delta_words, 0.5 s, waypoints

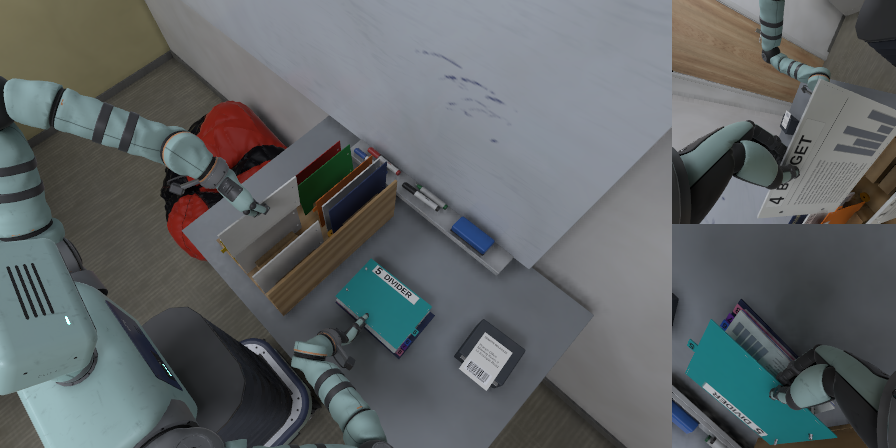R -5 1055 257, 70 7 71, -6 100 -4, 0, tips 14 36 104, 18 44 105, 5 45 105. L -223 748 425, 30 92 27, -68 1 74, 0, tips 14 -33 104, 20 -44 105, 4 -45 105. Base. Camera 1872, -7 89 45, 100 8 0

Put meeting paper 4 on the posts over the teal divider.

R down 6 tipright 2t506529484i498480489m499491495 L right 0 tipaway 0t502483493i497511495m500506497 B500500500
